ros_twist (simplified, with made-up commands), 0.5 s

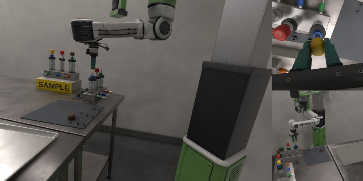R 700 215 247, 0 0 -100, -96 27 0, 30. Base. Camera -314 545 373, 79 -56 -24, -55 -83 12

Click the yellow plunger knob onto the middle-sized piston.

twist: {linear: {x: 0.000, y: 0.001, z: -0.030}, angular: {x: 0.00, y: 0.00, z: 0.00}}
gripper: {position: 0.018}
cmd_vel: {linear: {x: 0.000, y: 0.000}, angular: {z: 0.000}}
